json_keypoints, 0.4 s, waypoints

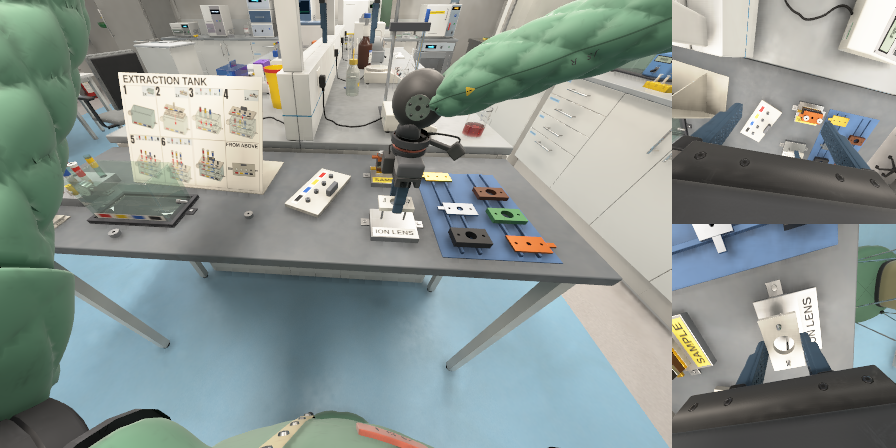R 561 -104 71, 0 0 -100, -100 0 0, 45. L 891 25 336, 0 0 -100, 0 -100 0, 110. Base. Camera 145 4 390, 72 5 -69, 7 -100 0
{"right": {"points": [561.6, -104.4, 190.9, 593.8, -104.3, 70.8, 528.8, -104.1, 70.9]}, "left": {"points": [891.1, 24.7, 455.8, 890.9, -40.1, 335.7, 890.8, 89.9, 335.9]}, "base": [0.0, 0.0, 0.000]}

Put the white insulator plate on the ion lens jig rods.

{"right": {"points": [561.6, -104.4, 178.9, 589.0, -104.2, 58.8, 533.5, -104.1, 58.9]}, "left": {"points": [891.0, 25.3, 455.8, 890.9, -39.6, 335.7, 890.9, 90.4, 335.8]}, "base": [-0.1, -0.4, 0.000]}
